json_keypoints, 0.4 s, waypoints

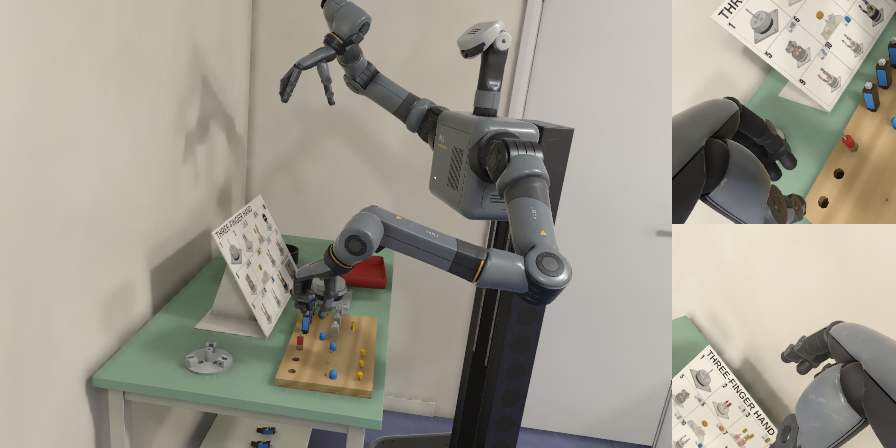R 500 -72 587, 0 0 -100, 100 0 0, 96, tips 17 -13 122, 29 106 123, 6 107 125, -18 107 121. L 507 285 176, 0 -1 -100, -70 71 -1, 23, tips 16 -27 124, 25 -67 125, 6 -66 125, -13 -40 67. Base. Camera 692 1313 679, -20 -94 -29, -98 18 8
{"right": {"points": [500.1, -71.9, 706.8, 442.1, -71.8, 586.8, 558.1, -71.8, 586.8], "thumb": [16.8, -12.7, 121.9], "index": [29.1, 106.0, 123.5], "middle": [5.6, 107.0, 124.6], "ring": [-18.0, 106.8, 121.1]}, "left": {"points": [506.1, 286.7, 296.3, 491.6, 300.5, 176.0, 521.8, 269.9, 176.6], "thumb": [16.4, -27.1, 123.6], "index": [25.3, -66.7, 124.6], "middle": [5.6, -66.5, 124.5], "ring": [-13.1, -40.3, 66.8]}, "base": [0.0, 0.0, 0.000]}

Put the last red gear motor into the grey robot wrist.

{"right": {"points": [500.2, -70.9, 701.5, 440.4, -67.5, 582.4, 556.4, -67.5, 580.7]}, "left": {"points": [527.7, 376.2, 291.3, 510.1, 389.0, 171.4, 544.7, 363.6, 171.3], "thumb": [16.5, -26.7, 123.6], "index": [25.4, -66.8, 124.6], "ring": [-13.2, -40.2, 66.0]}}
